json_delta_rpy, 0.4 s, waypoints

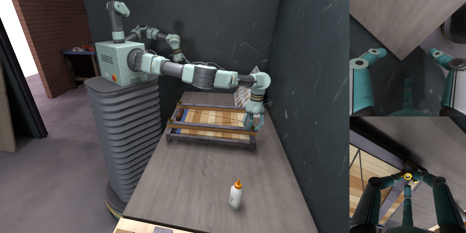R 333 -702 130, 0 0 -100, -81 -59 0, 26, tips 0 -21 146, 20 10 147, -18 10 147. L 547 33 240, 23 -8 -97, -93 -31 -20, 100, tips 0 58 147, 51 -29 146, -50 -29 147. Base. Camera -518 -1083 663, 58 66 -48, 74 -67 -3

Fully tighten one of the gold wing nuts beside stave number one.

{"right": {"position": {"x": 4.1, "y": 3.7, "z": 0.1}, "rotation": {"roll": 0.1, "pitch": -0.1, "yaw": -35.3}, "grip": 0.16, "thumb": {"thumb_x": 0.0, "thumb_y": 0.3, "thumb_z": -0.1}, "index": {"index_x": -6.1, "index_y": 1.2, "index_z": -0.9}, "middle": {"middle_x": 0.8, "middle_y": 0.4, "middle_z": 0.2}}, "left": {"position": {"x": 0.0, "y": -0.1, "z": -0.1}, "thumb": {"thumb_x": 0.0, "thumb_y": 0.1, "thumb_z": -0.4}, "index": {"index_x": 0.2, "index_y": 0.1, "index_z": -0.3}, "middle": {"middle_x": -0.5, "middle_y": -0.1, "middle_z": -0.2}}, "base": {"forward": 0.1, "left": -0.2, "turn_left": 0.0}}
